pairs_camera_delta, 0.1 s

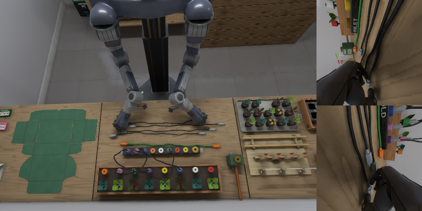R -257 113 1199, -70 24 68, 3 95 -31, 13, tips 17 27 107, 17 67 108, 6 43 74, -10 40 66, -22 39 60. L 276 66 1187, 72 -2 69, -31 -90 30, 14, tips 17 -27 107, 17 -67 108, 7 -44 74, -10 -40 66, -22 -39 60. Base. Camera 1143, -5 -37 -93

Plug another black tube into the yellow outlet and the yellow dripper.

R: position x=+0 y=+0 z=+2 rotation rx=+0.3 ry=+0.0 rz=-0.1 grip=-2 thumb thumb_x=+0 thumb_y=+3 thumb_z=+0 index index_x=+0 index_y=-2 index_z=+0 middle middle_x=+0 middle_y=+0 middle_z=+0 ring ring_x=+0 ring_y=+0 ring_z=+0 little little_x=+0 little_y=+0 little_z=-1 | L: position x=+0 y=+1 z=+1 rotation rx=+0.1 ry=-0.1 rz=+0.1 grip=-2 thumb thumb_x=+0 thumb_y=-3 thumb_z=+0 index index_x=+0 index_y=+3 index_z=+1 middle middle_x=+0 middle_y=+0 middle_z=+0 ring ring_x=+0 ring_y=+0 ring_z=+0 little little_x=+0 little_y=+0 little_z=-1 | base forward=+0 left=+0 turn_left=+0.0
